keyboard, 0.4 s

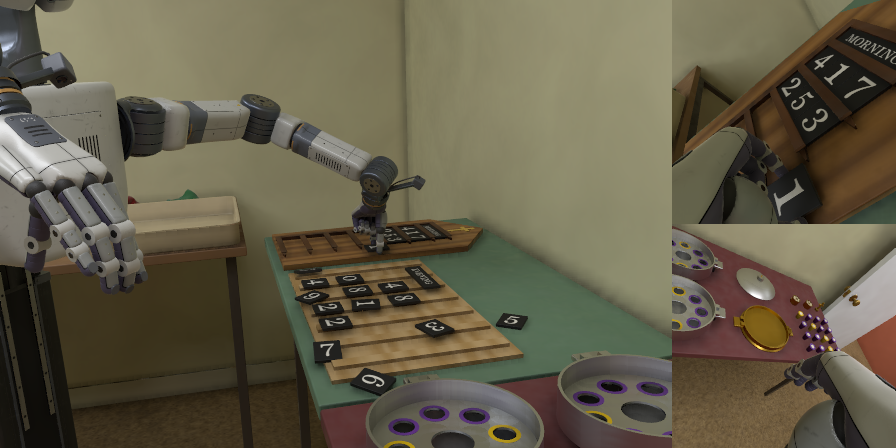R -233 165 543, 0 100 0, 90 0 -43, 96, tips 15 -12 123, 21 106 124, 4 106 125, -13 107 122, -28 104 102. L 79 457 1557, 0 100 0, 20 0 -98, 27, tips 15 -17 124, 15 -74 125, 6 -45 64, -10 -41 58, -22 -41 52. Base. Camera 488, -1 25 97, 100 5 0

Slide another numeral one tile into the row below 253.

L> r1 w4 z4 thumb 0 11 1 index -1 -10 1
